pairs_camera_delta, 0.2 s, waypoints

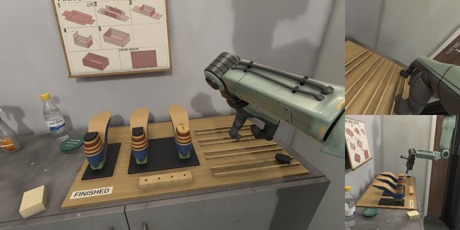R 250 74 535, 3 83 55, 100 -4 0, 35, tips 20 18 136, 20 94 137, 8 52 89, -14 48 80. Base. Camera 423, -5 -90 -43

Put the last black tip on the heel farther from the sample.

position x=+101 y=+22 z=+11 rotation rx=+1.2 ry=+25.1 rz=+10.8 grip=-1 thumb thumb_x=+0 thumb_y=+0 thumb_z=+0 index index_x=+0 index_y=+0 index_z=+0 middle middle_x=+0 middle_y=+0 middle_z=-1 ring ring_x=+0 ring_y=+0 ring_z=-1 | base forward=+1 left=+0 turn_left=+0.0
